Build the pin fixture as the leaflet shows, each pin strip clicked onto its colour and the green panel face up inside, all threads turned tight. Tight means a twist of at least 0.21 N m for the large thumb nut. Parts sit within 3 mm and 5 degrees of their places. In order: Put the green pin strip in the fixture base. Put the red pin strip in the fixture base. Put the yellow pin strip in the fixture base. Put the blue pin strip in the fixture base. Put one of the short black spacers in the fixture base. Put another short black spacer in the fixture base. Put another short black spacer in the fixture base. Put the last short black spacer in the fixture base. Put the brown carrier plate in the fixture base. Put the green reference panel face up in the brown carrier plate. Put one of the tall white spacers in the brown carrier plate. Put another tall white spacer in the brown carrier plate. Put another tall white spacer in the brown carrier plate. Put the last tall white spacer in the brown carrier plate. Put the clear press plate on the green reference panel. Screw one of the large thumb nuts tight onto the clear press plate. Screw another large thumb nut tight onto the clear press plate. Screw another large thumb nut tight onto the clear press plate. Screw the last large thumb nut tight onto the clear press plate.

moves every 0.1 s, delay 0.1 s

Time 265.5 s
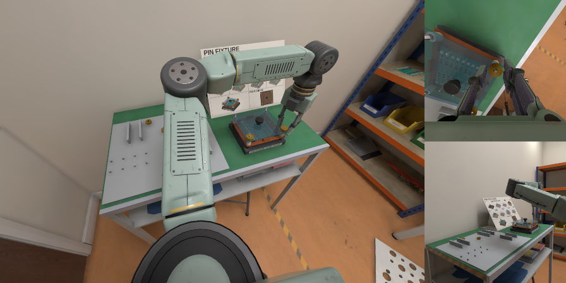C548 R571601362500600500583500445034e486545331

R500500500500441500500e500499500
R500500500500441500500e500503501
R500500500500440500500
R499500500499441500500e500500500
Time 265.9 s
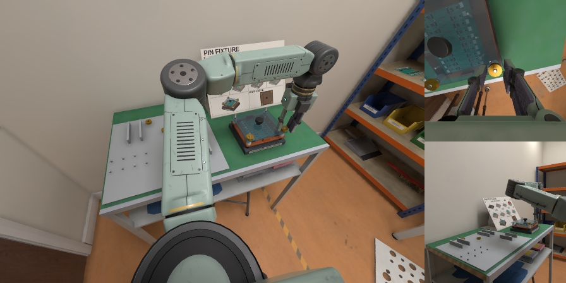C548 R571601362500600500596500526034e486545331

R500499500500442500500e500501500
R500500500500445500500
R500501500500464500500
hold
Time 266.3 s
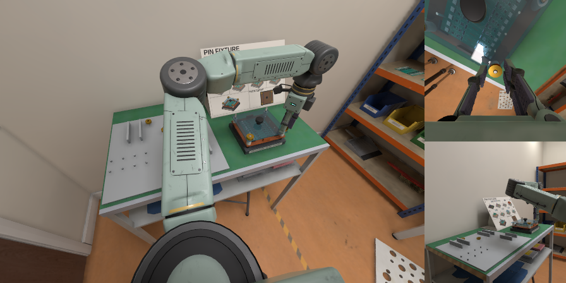C548 R571601362500600500556500583034e486543331

hold
R500500500500500500500
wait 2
R500500500500501500466
R500500500500504500500
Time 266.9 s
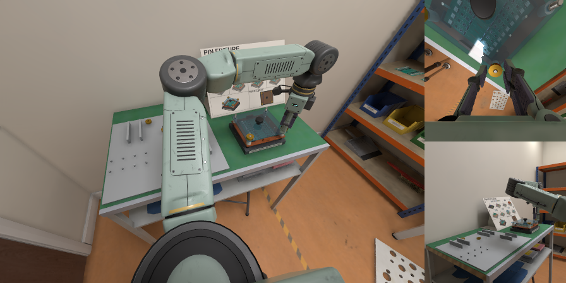C548 R571601362500600500554500584034e486543331

R500500500500515500500
R500500500500528500500
R500500501500543500500
R500500500500554500500
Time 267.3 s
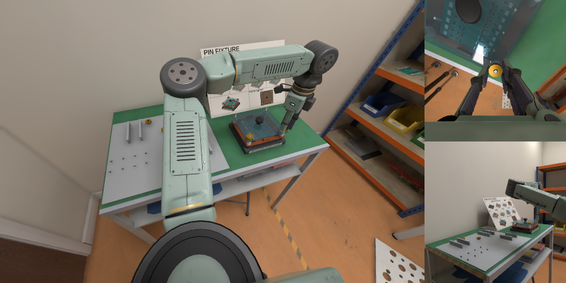C548 R571601362500600500580500559026e486545332

R500500500500559500500
R500500500500559500500
R500500500500559500500
R500500500500560500500
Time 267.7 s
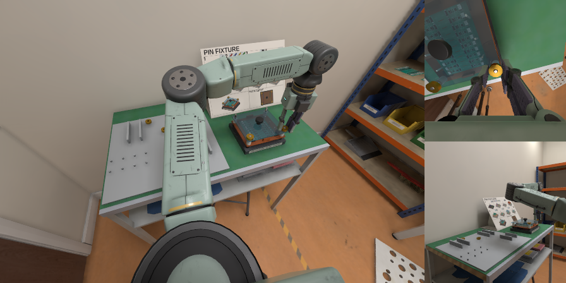C548 R571601362500600500598500480025e486550333

R500500500500560500500
R500500500500560500500
R500500499500559500500e502513504
R500500499500559500500
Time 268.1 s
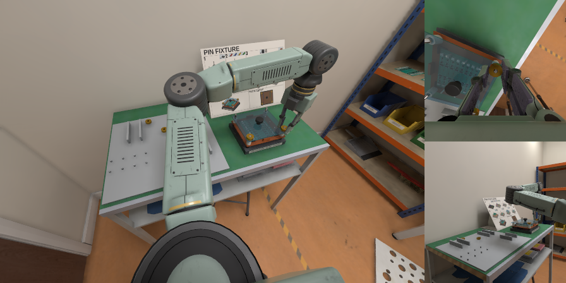C548 R571601362500600500550500413025e486555334

R500500499500559500500
R500500499500560500500
R499500499500560500500e499496499
R499500499500561500500
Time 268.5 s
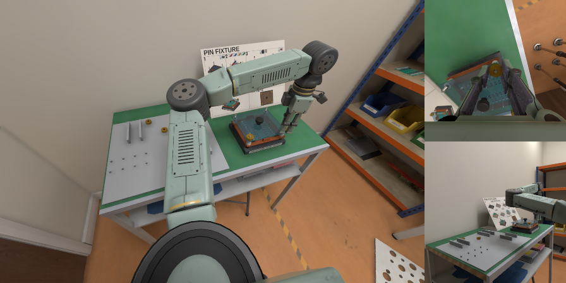C548 R571601362500600500470500405026e486557335

R498500500500561500500
R498500501500561500500
R499500501500560500500e500495499
R500500499500561501500e500491498
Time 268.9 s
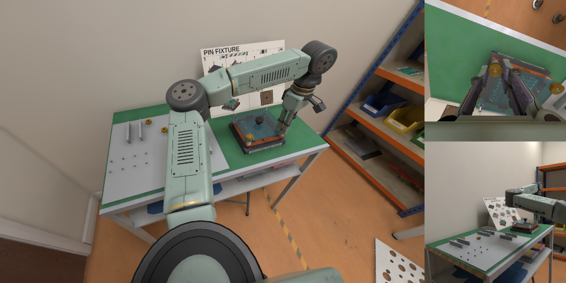C548 R571601362501600500409500459026e486557335

R499500500501561501500
R499500501500560500500
R499500501500551500500
R499500500500540500500
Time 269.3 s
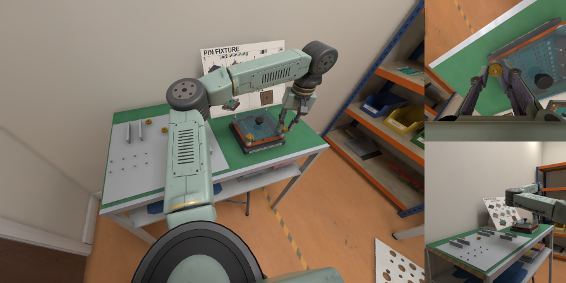C548 R571601362500600499407500537026e486558335

R499500500501523500500
R499500501
hold
hold
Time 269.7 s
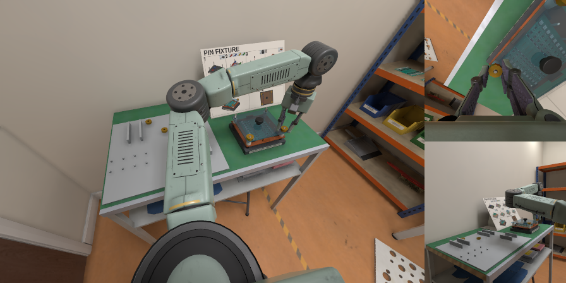C548 R571601361500600500416500554025e486559335

R499500501500501500511
hold
hold
hold
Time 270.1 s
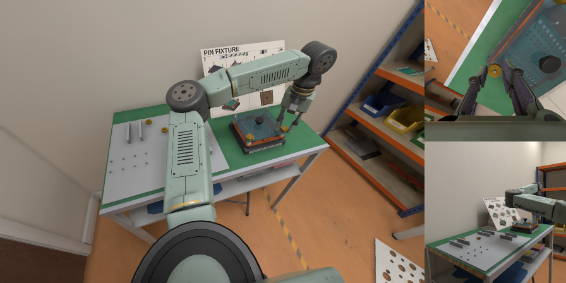C548 R571601362500600500416500555036e486559335

hold
hold
R501496500e502494499
R501489500e501483496
R498478500500499500500e500476494
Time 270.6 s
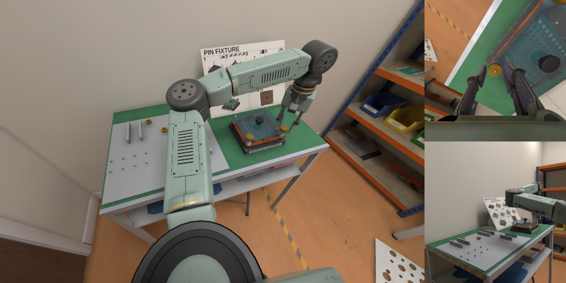C548 R571599362500600500416500555036e486556335

R495466501500497500500
R487462502500492500500
R476468503500485500500
R462480504500477500500
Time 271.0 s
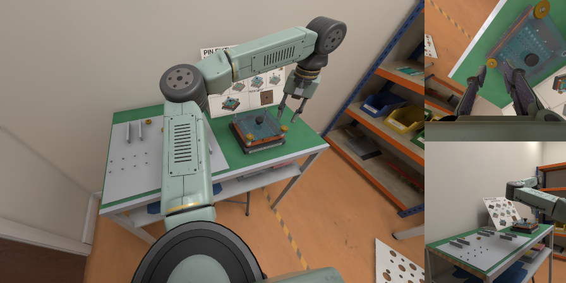C548 R566585362500600500411500545036e483547332

R450492506500470500500
R442498507500465500500
R439500507499463500500
R437500508499461501500
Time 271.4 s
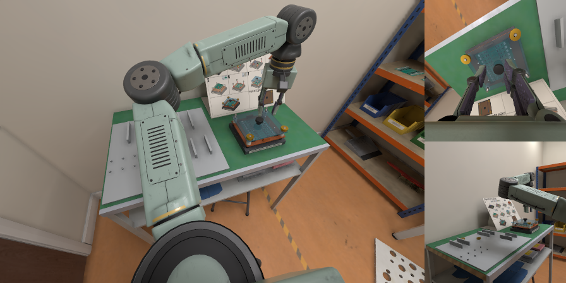C548 R543583365501600501400501499036e464544325

R438500508499462501500
R438500508500462500500
R438500508500463500500
R436500508499461500500e465500474
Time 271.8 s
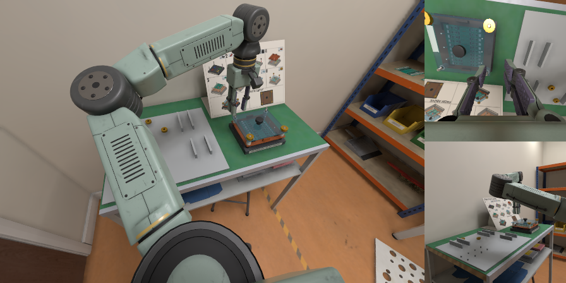C548 R517583368501600501415501447036e447543314

R438500507499462501500e469501474
R437501507500461501500
R437503507500462501500
R437510508500462500500
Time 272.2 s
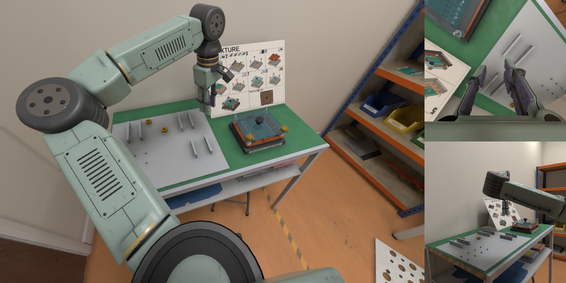C548 R492584371500600500455500411036e435543303

R437520508500462500500
R438530508500463501500
R437538508500462501500
R442541507500464500500
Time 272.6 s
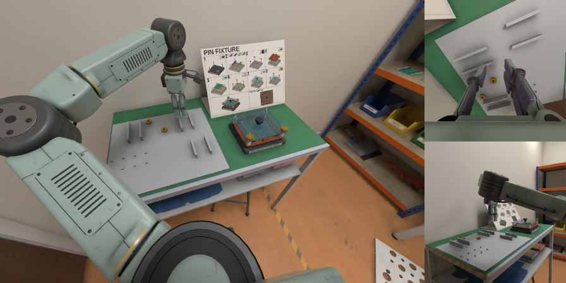C548 R466595374500600500508500400036e426547294

R451539505500470500500
R462532504500477501500
R475522503500485501500
R486512502500492501500
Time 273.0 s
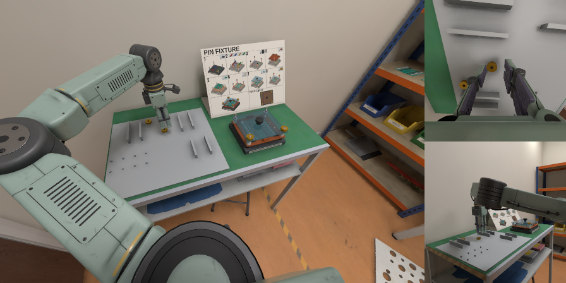C548 R449609376500600499542499409036e422553290

R496504501501497500500
hold
hold
hold
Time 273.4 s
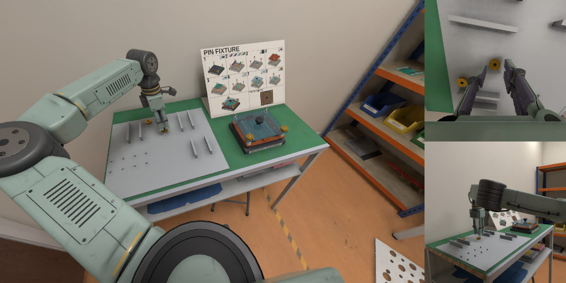C548 R448610376500600500545500411036e421553290

R500503500
R500508501500501500500
R500514501
R500518501
R500516500
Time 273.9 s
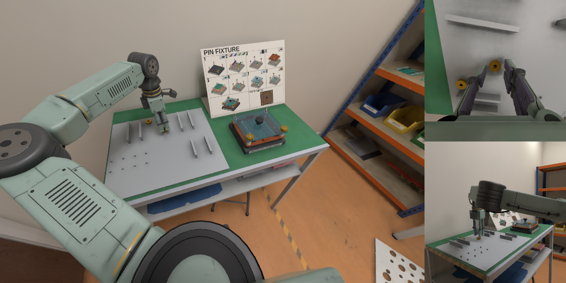C548 R448614376500600500544500410036e421556290

R500511500
hold
R500502500
hold
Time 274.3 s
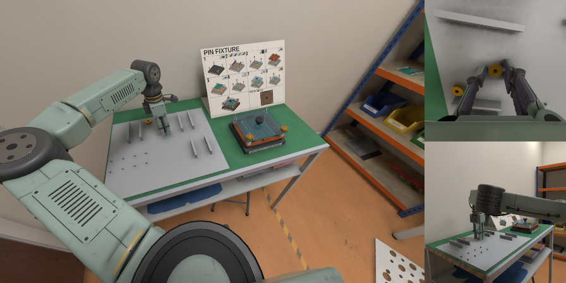C548 R448618377500600500544500410036e421557290

hold
R500500500500500500464
hold
hold
hold
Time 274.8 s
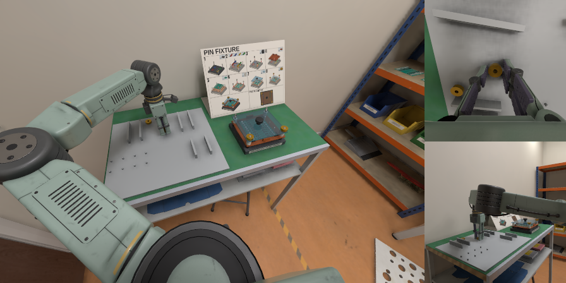C548 R448618376500600500544500410026e421557290

hold
hold
hold
hold
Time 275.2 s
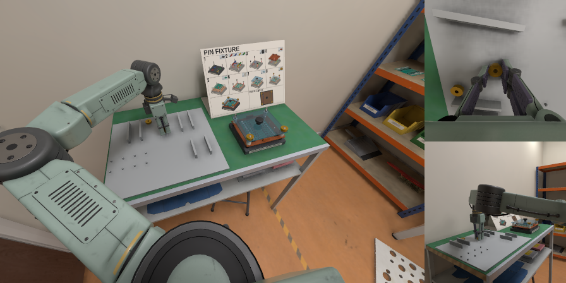C548 R448618376500600500544500410025e421557290

R500496500
R500490500
R502478500500498500500
R506465500499494500500
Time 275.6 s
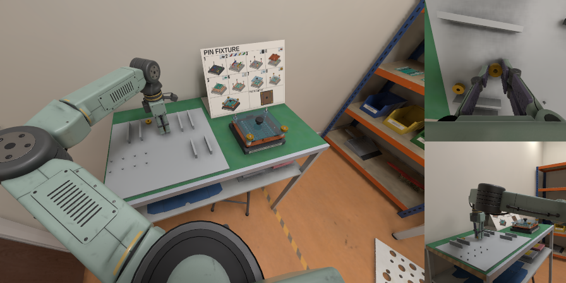C548 R448614376500600500545500411025e421555290

R514456501499486500500
R522453502500476500500
R532459502500466501500
R538471502500458500500e517478512
